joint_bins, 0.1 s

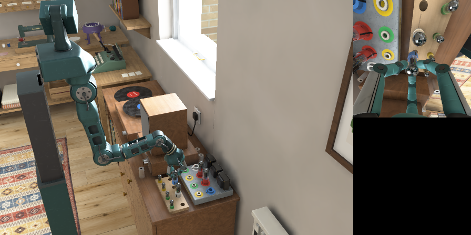R joints 7 0 104 -7 -64 -159, 465 -43 108, 5 11 -99, -91 43 0, 24, tips 0 -20 152, 17 10 152, -19 11 151. Torso joints 764. Base. Camera -38 -1359 1295, 31 79 -52, 92 -38 -2

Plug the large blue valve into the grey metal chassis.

128 138 123 115 115 146 17 128 128 128 128 128 128 128 128 128 128 128 128 128
